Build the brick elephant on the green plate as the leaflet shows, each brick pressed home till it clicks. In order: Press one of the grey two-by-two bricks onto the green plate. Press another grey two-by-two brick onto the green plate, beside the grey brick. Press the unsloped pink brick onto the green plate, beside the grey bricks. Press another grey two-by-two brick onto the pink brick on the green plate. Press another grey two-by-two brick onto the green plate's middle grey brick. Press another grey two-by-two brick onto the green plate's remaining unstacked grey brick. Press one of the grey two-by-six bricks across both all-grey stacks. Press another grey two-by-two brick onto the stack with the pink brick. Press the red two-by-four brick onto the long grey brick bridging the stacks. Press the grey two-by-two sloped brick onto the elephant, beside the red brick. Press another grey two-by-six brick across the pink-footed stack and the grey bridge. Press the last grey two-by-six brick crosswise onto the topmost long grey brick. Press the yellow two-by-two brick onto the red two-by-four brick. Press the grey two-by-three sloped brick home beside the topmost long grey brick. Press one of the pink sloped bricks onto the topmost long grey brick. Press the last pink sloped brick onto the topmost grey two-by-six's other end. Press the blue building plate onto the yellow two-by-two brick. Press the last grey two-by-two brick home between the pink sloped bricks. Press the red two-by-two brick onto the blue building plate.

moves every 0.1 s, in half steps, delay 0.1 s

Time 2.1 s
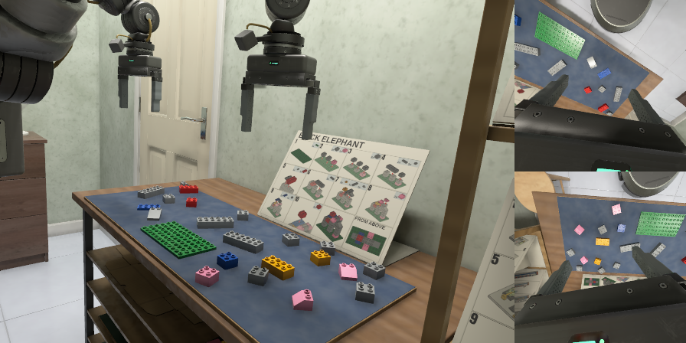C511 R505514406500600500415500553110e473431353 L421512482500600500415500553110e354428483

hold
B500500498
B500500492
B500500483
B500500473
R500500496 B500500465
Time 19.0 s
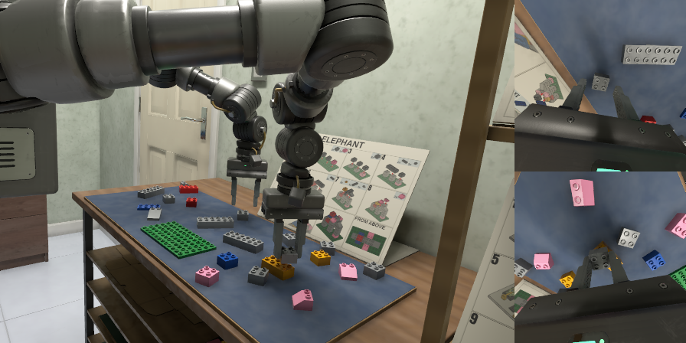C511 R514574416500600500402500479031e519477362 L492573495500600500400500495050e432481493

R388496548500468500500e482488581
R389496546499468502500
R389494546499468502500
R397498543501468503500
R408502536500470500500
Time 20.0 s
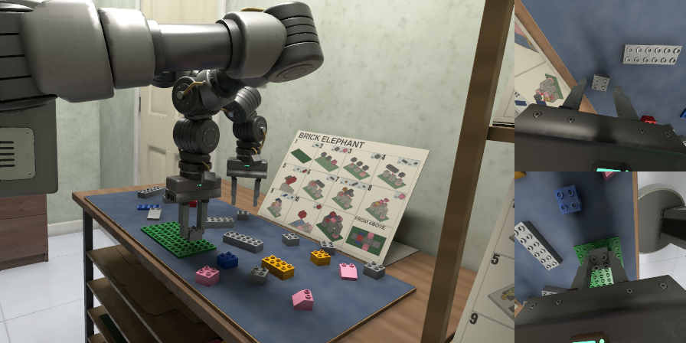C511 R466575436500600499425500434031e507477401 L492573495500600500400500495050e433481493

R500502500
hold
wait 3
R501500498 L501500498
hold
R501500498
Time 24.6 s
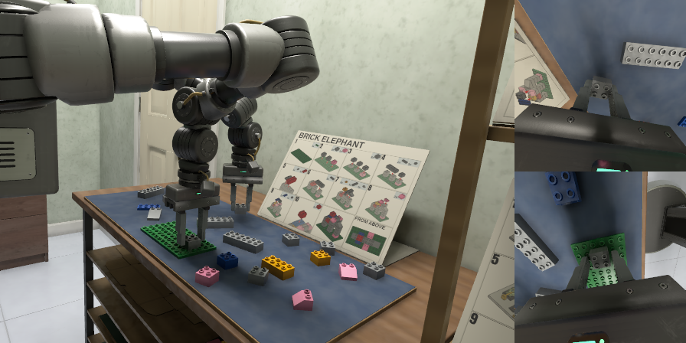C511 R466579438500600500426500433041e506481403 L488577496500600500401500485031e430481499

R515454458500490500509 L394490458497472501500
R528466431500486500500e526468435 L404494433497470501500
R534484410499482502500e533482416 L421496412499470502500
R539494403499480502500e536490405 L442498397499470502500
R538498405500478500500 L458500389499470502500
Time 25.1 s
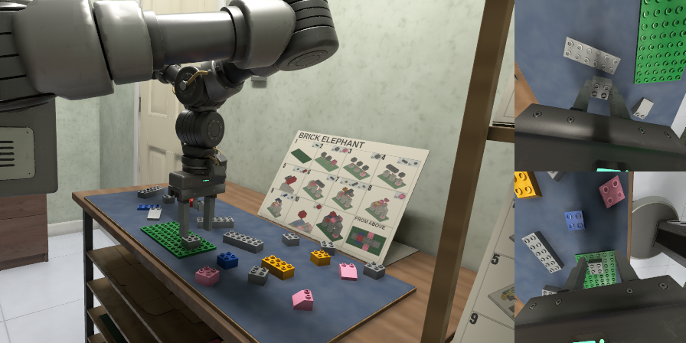C511 R471570425500600500433500426050e512473389 L463574482501600500409501459031e419475514

R531502418498478499500 L470502391499470502500
R524508434498480499500 L481506402499472502500
R519514454498484499500 L490512423500476500500
R513516468498488499500 L493516441500482500500
R506514485500494500500 L496516466
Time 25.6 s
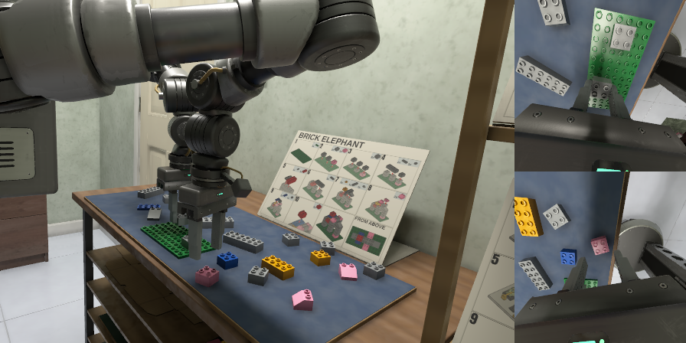C511 R479571404500600500448500414050e518475367 L456575455500600500423500436031e428479502

R502510494 L499514487498498499500
L499508497
hold
hold
hold
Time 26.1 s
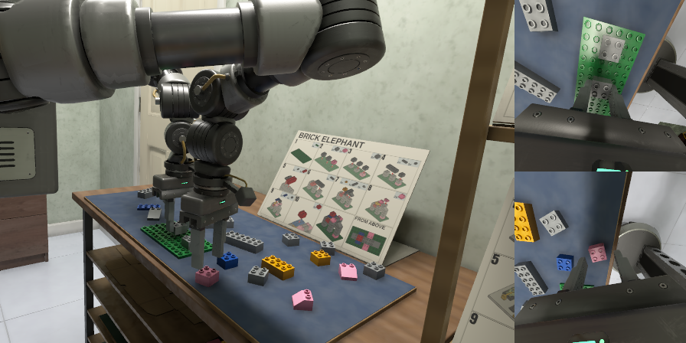C511 R480574402500600500451500413050e519477365 L455578450500600500425500434031e430482499

hold
hold
L498500499
R497502501
L498500499
hold
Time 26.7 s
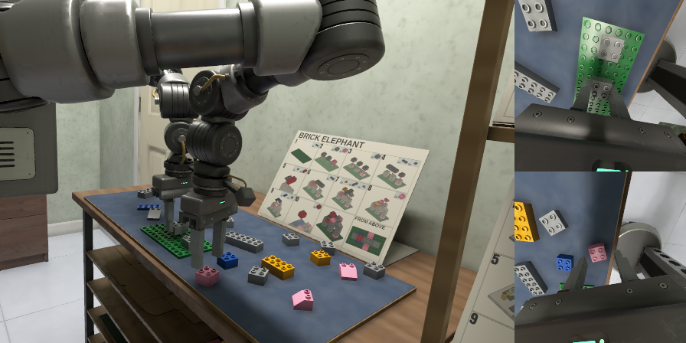C511 R479574402500600500451500413050e519477365 L455578450500600500425500434031e430482499

hold
L499500502
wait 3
R501514507500498500500 L498502499
R502528512500496500500 L498506499
R501532507 L500508500
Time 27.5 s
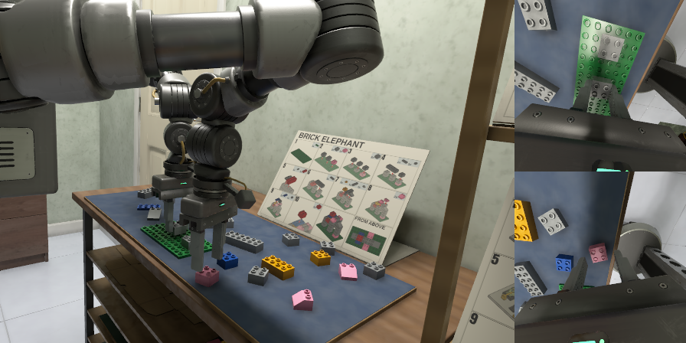C511 R480576403500600500452500413050e519478366 L455578450500600500425500434031e430482499

R501528503 L500508500
R500522500500500500500 L500508500
R498516499500500500460 L500510500
R500508500500500500460 L500510500
R500504500500500500460 L498512499
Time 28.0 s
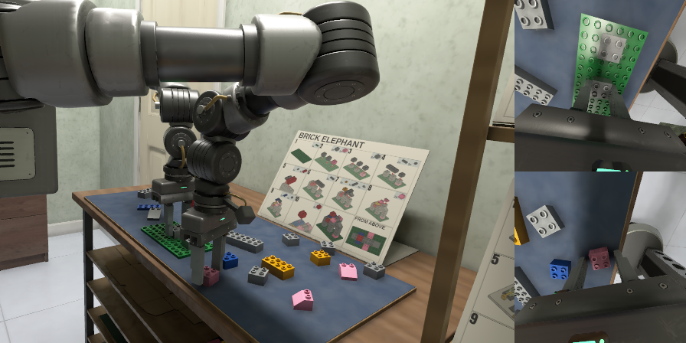C511 R480582404500600500452500412046e520485368 L455581450500600500425500434031e430484499

R500502500500500500461 L498514499
L498514499
R502502501 L498514499
hold
hold
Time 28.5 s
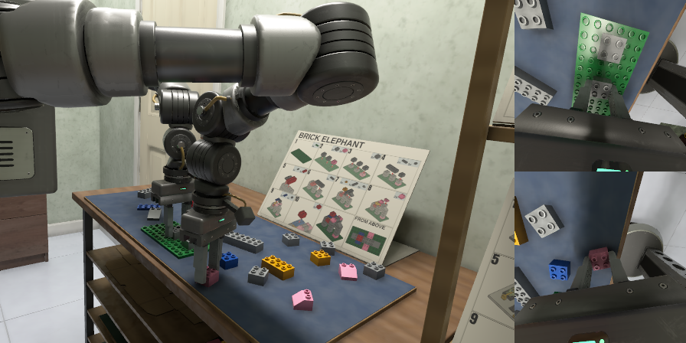C511 R480582404500600500452500412031e520485368 L455581450500600500425500434031e430484499

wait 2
L500508500
L501504498500500500510
L501502498
L501500498
L500498500
L500492500
L500482500
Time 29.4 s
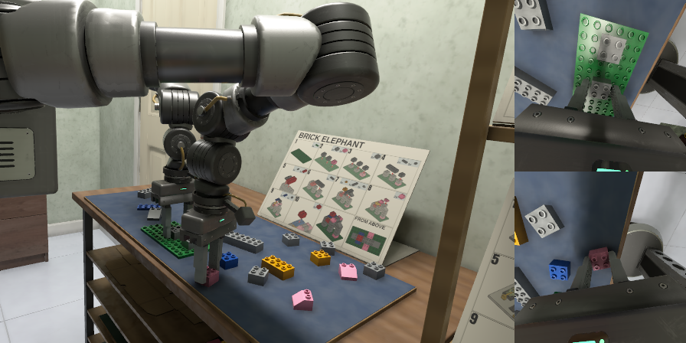C511 R480582404499600500452500412031e520485368 L455581450500600500425500434041e430484498

R499498502e497492507 L499470504
R499482504500504500500 L494460521500502500500
R494462510500506500500 L487456544500504500509
R478456534500510500500 L478466571500506500500
R459464563498514499500 L470482591500510500500
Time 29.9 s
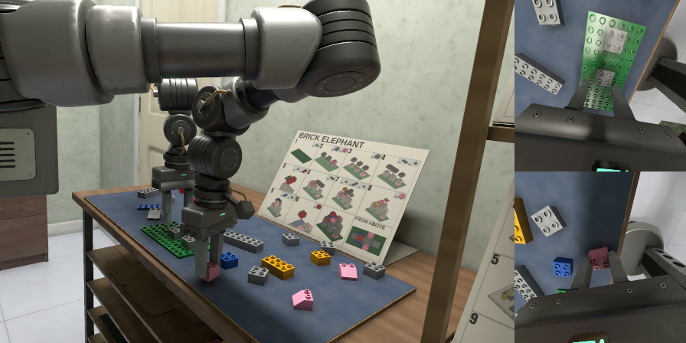C511 R479579405500600500450500413031e519481369 L454573455501600500424501435045e427478503

R446480591498516499500 L467494603499510502500e440484575
R438490607500514500500 L468500606499508502500e433486575
R433496609502514501500 L467500603500508500500
R432496606502516501500e438496611 L466498601500510500500
R433496607500516500500e432496604 L469496600502510501500
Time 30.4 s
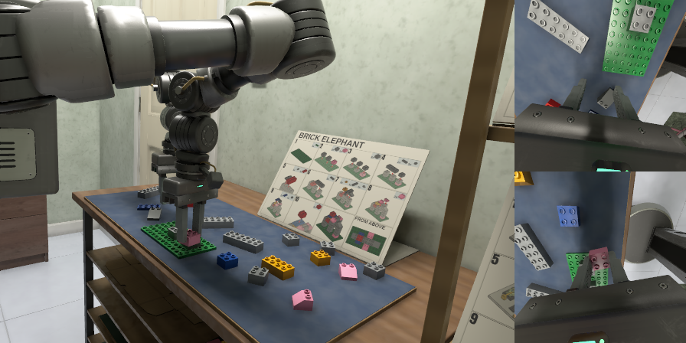C511 R465573429500600500439500421031e508476397 L445570482500600500419500441050e409474523

R435498608500514500500e432504594 L468498601502508501500
R439502598502514501500e436510578 L470498602500508500500
R446506586502514501500e442514565 L469500600500508500500
R459514565502512501500e452518550 L471504588502508501500
R473520545502508501500 L478508571502510501500
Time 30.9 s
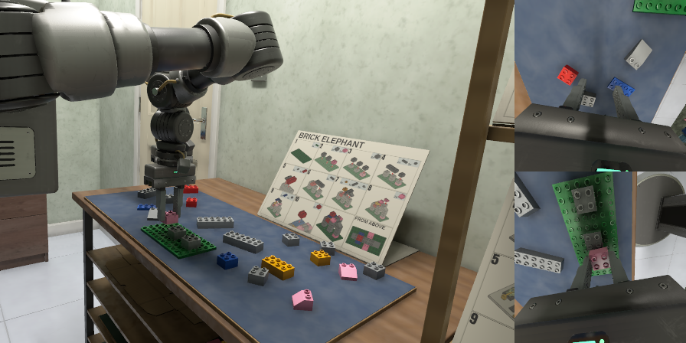C511 R448573456500600499428499430031e490477421 L436570509501600499414500448050e389473537

R487522523502504501500 L487512549502508501500
R494518509 L493516529500504500500
L496514516500502500500
L498510506
R501500498
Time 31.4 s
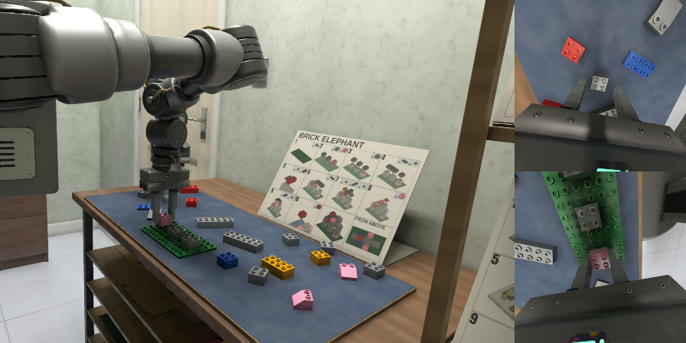C511 R444578462499600500425499433031e485481427 L433573521500600499411500454050e382475541

L501502498
L501500498
L501500498
hold
hold
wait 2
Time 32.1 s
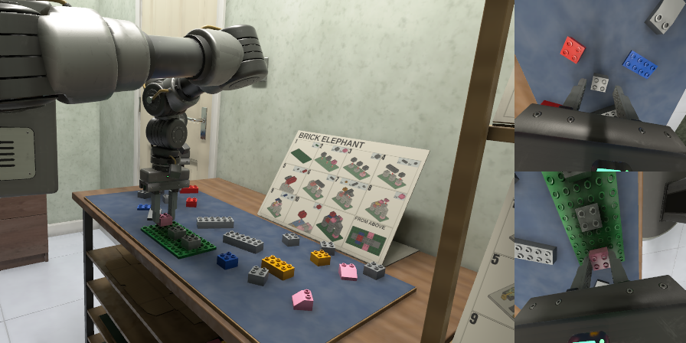C511 R444578462499600500425499433031e485481426 L433574521500600500411500454050e382476541

hold
hold
L501498498
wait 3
R503502499 L496516505
R503504497 L494530510
R503506499500502500500 L494534509
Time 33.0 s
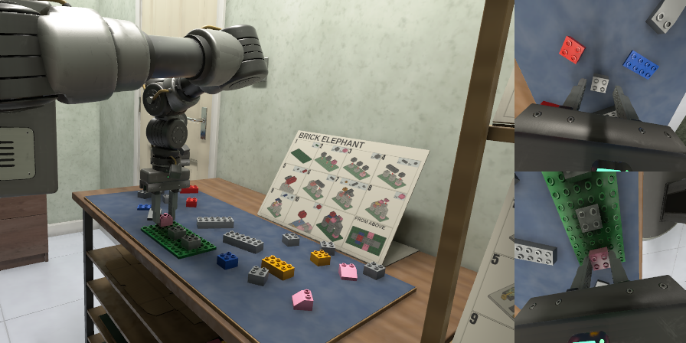C511 R444578462499600500425500433031e485481426 L432576522500600500411500454050e382476542

R500508500 L499528504
R498510499 L500522500
R499510497 L498516499500498500460
R500510500 L500510500500498500460
R500514500 L500506500500500500460
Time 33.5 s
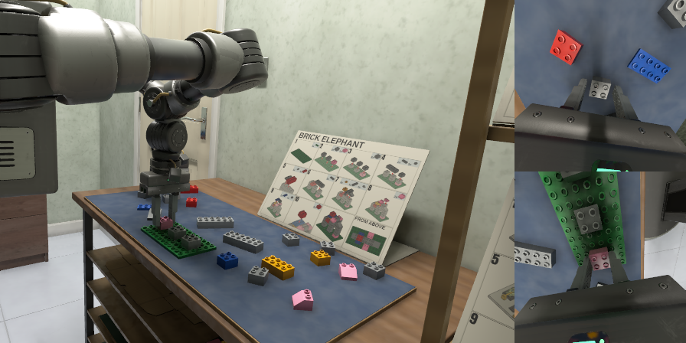C511 R444580462500600500425500434031e486483427 L432582523500600500412500453040e383481542

R500518500 L500504500500500500467
R500520500
hold
R500520500
hold
L499502502
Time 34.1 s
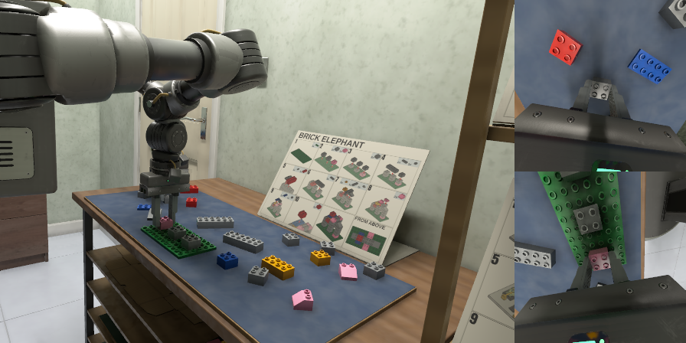C511 R444580462500600500425500434031e486483427 L432583523500600500412500453031e383482542

hold
R501510498
R503504499
R503502499
R503502497
R503500497 L502502501
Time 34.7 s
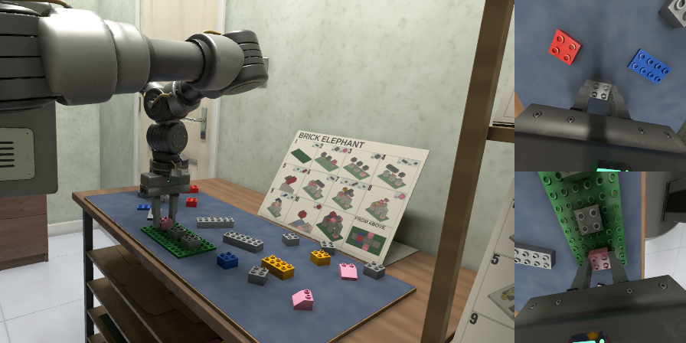C511 R444580462499600500425500434031e486484426 L432583523500600500412500453031e383482542

R503502497
hold
R502504501
R500508500
R500510500
R500514500
R500516500
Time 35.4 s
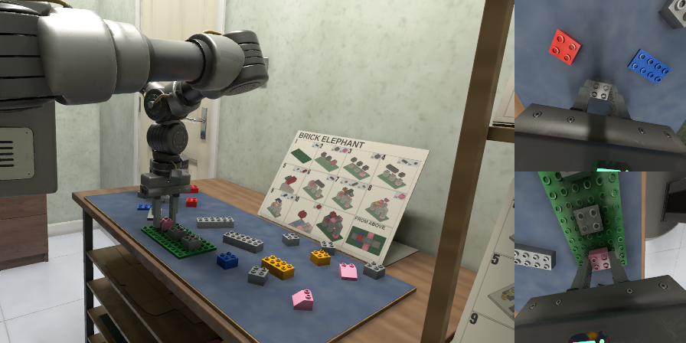C511 R445581462499600500425500434031e486484426 L432583523500600500412500453031e383482542

R500514500
hold
hold
R500508500
R499504502500500500510 L499502502
R499500502
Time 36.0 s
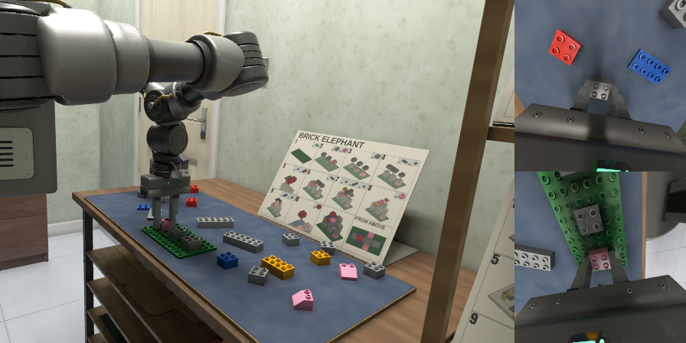C511 R445581462499600500425500434031e486484426 L432583523500600500412500453031e383482542

hold
R498496499
R500494500 L500500500
R500482500 L501482498502498501500
R504470500500498500500 L503464488502496501500
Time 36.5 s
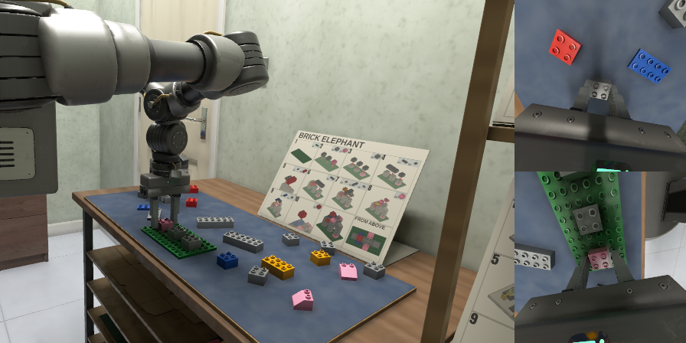C511 R444581462499600500425500434041e486484426 L432583523500600500412500453031e383482542

R521458496500494500500 L509458456500492500500
R545456490500490500509e526456467 L518466423500490500500
R576468487500486500500 L523476406500490500500e556478467
R601484484500480500500 L524484398499490502500
R611496482499478502500 L521490399497490501500
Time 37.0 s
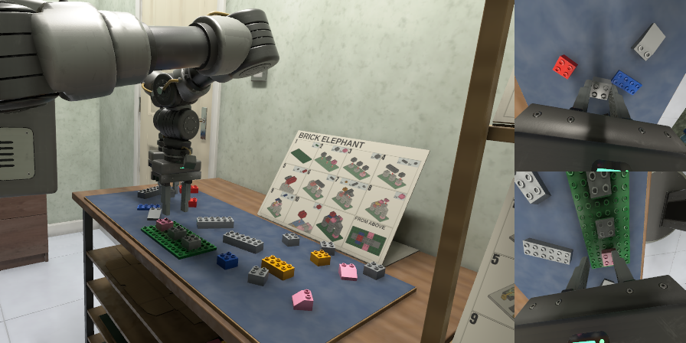C511 R454571460500600500430500429047e492475419 L435574509501600501416501446031e390475538

R613498483500478500500 L521490399498490499500
R610498484501480498500 L519490398500490500500
R608498483501480498500 L519490398500490500500
R611500482500478500500e525492458 L521490399498490499500
R613500483500478500500e519488464 L522494403498490499500
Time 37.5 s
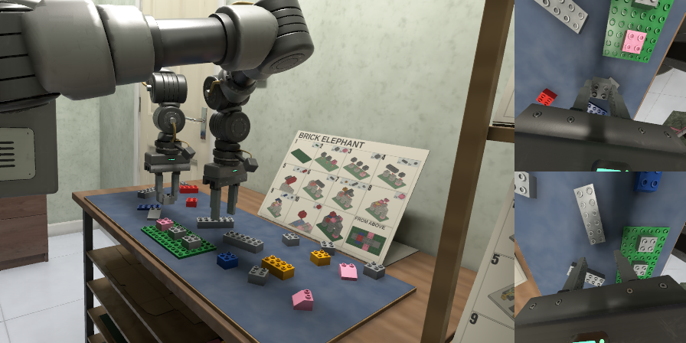C511 R484570456499600500446500416050e504473404 L440571481500600501421500438031e408474524

R611498482501480498500e517494468 L516504422500492500500
R609498481501480498500 L512512444500494500500
R608498483501478498500 L506514470
R610500484499478497500 L503514488
R609500486499478497500e507524499 L501508498
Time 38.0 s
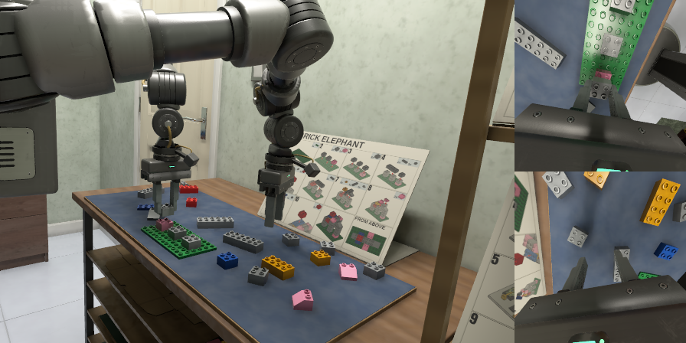C511 R514570451499600500464500407050e508472396 L445572462500600500425500433031e421476511

R605500486501478498500e508536501
R590504484500478500500e503536508 L500500500
R574510487501480498500e499532514
R550514494501484498500e495526517
R531516497501486498500e497528514
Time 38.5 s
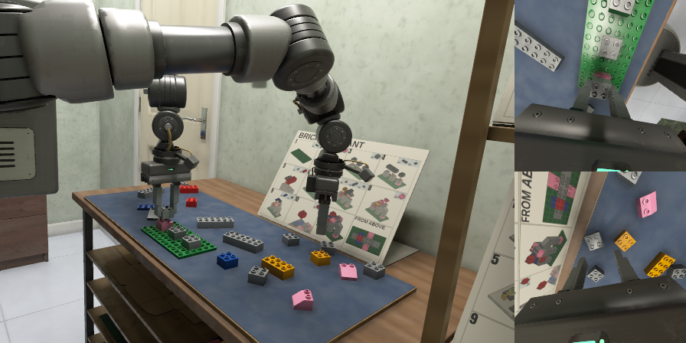C511 R540571447499600500483500401050e509480397 L445573462500600500425500433031e421477511

R516516498e500522506
R504512500e498520506
R500506500e499508502
Re499502502
hold
